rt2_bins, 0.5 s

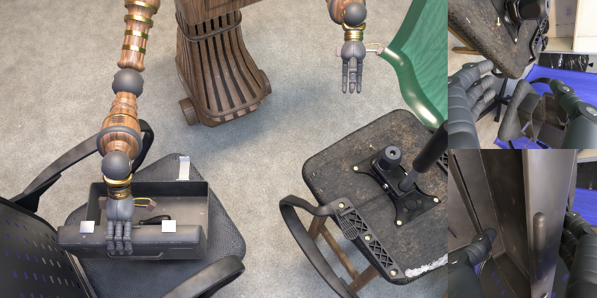R 752 -596 800, 51 -27 -82, 75 -33 57, 75, tips 0 -47 145, 23 46 147, 0 46 146, -23 47 146. L 577 234 787, 77 -38 -51, 37 -39 85, 79, tips 0 49 145, 23 -48 146, 0 -48 147, -23 -48 147. Camera 1212 -431 2043, -43 14 -89, 40 92 -5

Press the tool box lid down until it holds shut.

0 75 157 131 123 118 128 104 128 128 128 128 128 128 128 128 128 128 128 129 128 129 128 128 128 128 93 128 128 128 128 128 128 128 128 128 128 128 128
